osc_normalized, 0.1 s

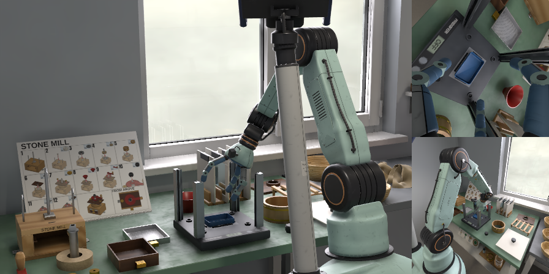R 437 85 144, 16 49 -86, 98 2 19, 114, tips 0 -65 147, 56 32 146, -56 32 147. Base. Camera -1037 1006 665, 85 -49 -20, -51 -86 -2

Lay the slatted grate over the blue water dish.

[0.004, -0.036, 0.068, 0.024, 0.030, -0.105, -0.61, 0.000, 0.000, 0.000, 0.000, 0.000, 0.000, 0.000, 0.000, 0.000, 0.000, 0.000, 0.000]
